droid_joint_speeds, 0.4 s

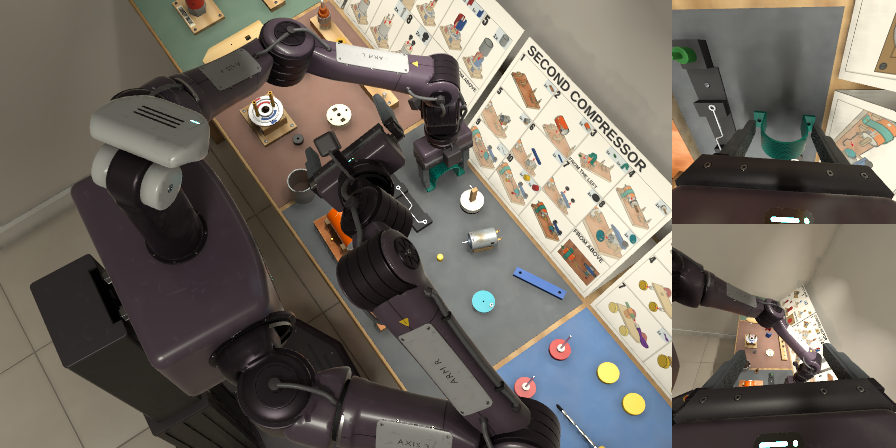R joints 91 45 -36 139 -68 13 -83, 324 35 564, 26 84 -47, 90 -3 43, 110. L joints 70 19 -93 51 -65 0 29, 576 120 29, -1 -17 -98, 100 -3 0, 80. Torso joints 831. Base. Camera 99 -461 1516, 14 37 -92, 87 -49 -7

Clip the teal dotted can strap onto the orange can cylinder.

[0.00, 0.00, 0.00, 0.00, 0.00, 0.00, 0.00, 0.00, 0.00, -0.01, 0.00, -0.02, 0.00, 0.00, 0.00, 0.81, 0.000, 0.000, 0.000, 0.000]
